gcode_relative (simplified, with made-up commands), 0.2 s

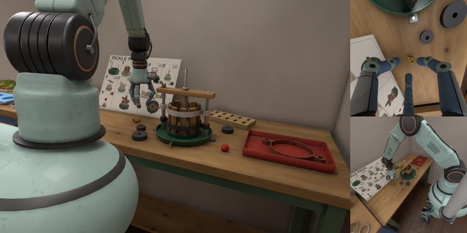R 491 147 94, 0 0 -100, -74 67 0, 41, tips 0 -29 147, 25 14 146, -25 14 146. Base. Camera -321 -384 366, 86 39 -32, 42 -91 2

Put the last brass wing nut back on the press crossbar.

G91 G1 X-0.2 Y0.2 Z-9.3 A0.0 B0.1 C2.9 S41.2
